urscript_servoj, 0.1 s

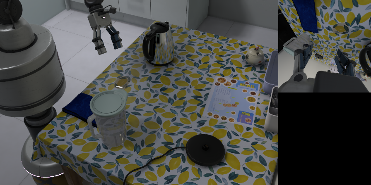R joints 2 35 131 -69 39 -45, 365 -163 211, -5 -59 -81, 94 23 -23, 83. Torso joints 126. Camera -107 -1174 949, 38 63 -68, 83 -56 -6
servoj([0.0370, 0.6168, 2.2833, -1.2074, 0.6784, -0.7938])
rq_move(78)
set_torso([0.126])

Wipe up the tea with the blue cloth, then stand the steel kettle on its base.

servoj([0.0994, 0.6520, 2.3360, -1.2614, 0.6487, -0.5839])
rq_move(93)
